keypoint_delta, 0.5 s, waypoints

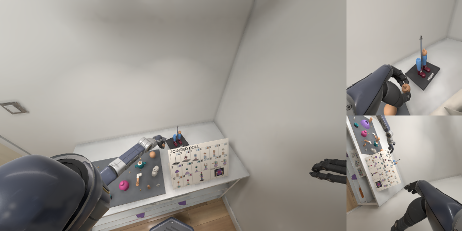R 456 355 90, 27 94 22, -62 0 78, 96, tips 15 -12 123, 21 106 124, 4 106 125, -13 107 122, -28 104 102. L -77 753 488, 38 93 2, 8 -1 -100, 19, tips 15 -29 124, 24 -63 125, 6 -64 125, -10 -43 56, -22 -41 51. Base. Camera 910, 0 68 74, 100 0 0

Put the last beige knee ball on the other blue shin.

R500500501t500500500 L561486547495501562473500525t501486496i499508498m501506498r500501500l500500500 B500500500
